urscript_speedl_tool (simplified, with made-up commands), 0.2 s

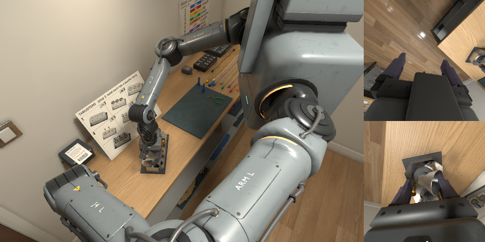R -139 865 556, -1 100 1, -100 -1 4, 66. L -220 682 171, 0 100 0, 7 0 100, 94. Base. Camera 951, 0 74 67, 100 0 0

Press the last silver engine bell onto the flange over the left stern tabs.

right: speedl(in_tool([0.000, 0.000, 0.000, 0.00, 0.00, 0.00]), a=5)
right: rq_move(185)
left: speedl(in_tool([0.000, 0.000, 0.000, 0.00, 0.00, 0.00]), a=5)
left: rq_move(0)
set_base([0.000, 0.000, 0.00])
